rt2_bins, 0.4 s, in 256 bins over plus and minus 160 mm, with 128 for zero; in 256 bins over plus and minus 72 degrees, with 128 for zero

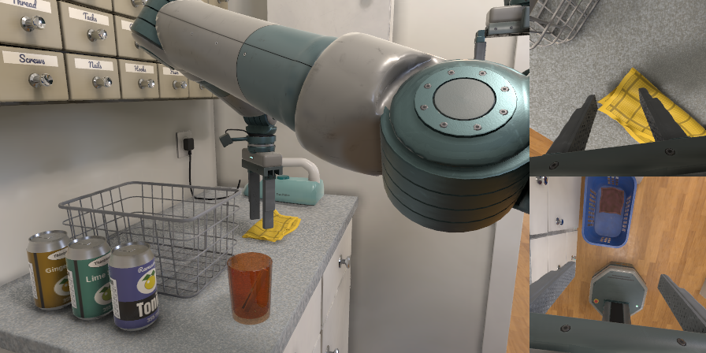R 596 91 1237, 0 0 -100, 0 -100 0, 128. L 558 604 963, -1 2 -100, 68 73 1, 65. Camera -260 272 1254, 91 36 -21, 36 -93 -2

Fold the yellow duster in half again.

0 128 128 128 128 128 128 0 131 129 128 128 125 76 204
